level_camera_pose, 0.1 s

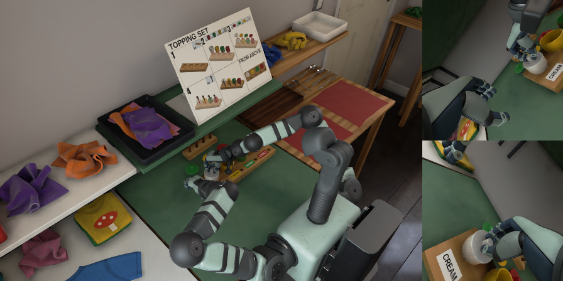R -8 1080 969, -9 99 4, -88 -10 46, 11, tips 13 27 104, 18 51 105, 3 50 106, -10 44 102. L -63 1031 819, -15 97 21, 59 26 -77, 45, tips 13 -11 105, 18 -68 105, 3 -68 105, -10 -69 102. Base. Camera 1165, -1 69 73, 100 1 0
R498770492491599504412490546011t500500500i500500500m500500500r500500500 L484758455485597521559526423045t500500500i500500500m500500500r500500500 B500500500

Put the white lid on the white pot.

R498770492491599504412490546016t500496500i500503500m500503500r500504500 L484758455485597521559526423044t500501500m500499500
